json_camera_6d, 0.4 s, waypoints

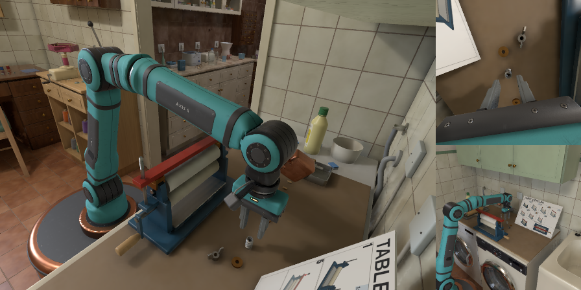R 82 196 537, -7 87 50, -81 -33 47, 35. Base. Camera 510, 7 -87 -49
{"arm": {"position": [0.082, 0.196, 0.537], "rotation": [-0.576, 0.372, -0.728, -0.815, -0.334, 0.474], "gripper": 0.035}, "base": [0.000, 0.000, 0.000]}

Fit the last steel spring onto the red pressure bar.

{"arm": {"position": [0.078, 0.236, 0.561], "rotation": [-0.576, 0.372, -0.728, -0.815, -0.332, 0.476], "gripper": 0.035}, "base": [0.000, 0.000, 0.000]}
